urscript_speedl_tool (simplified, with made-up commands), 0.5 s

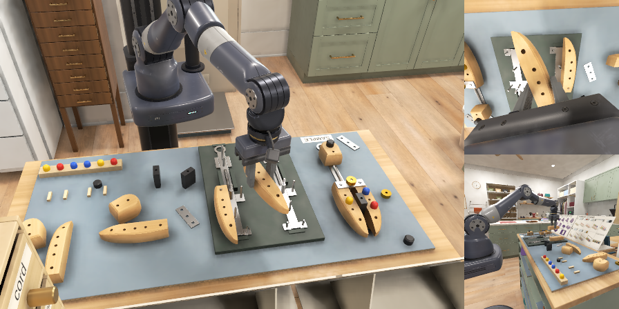R 71 623 658, -1 100 0, -91 -1 -41, 37. Base. Camera 766, 1 64 77, 100 -1 0

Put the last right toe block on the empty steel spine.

speedl(in_tool([-0.005, -0.095, 0.087, 0.01, 0.01, 0.44]), a=5)
rq_move(183)
set_base([0.000, 0.000, 0.000])
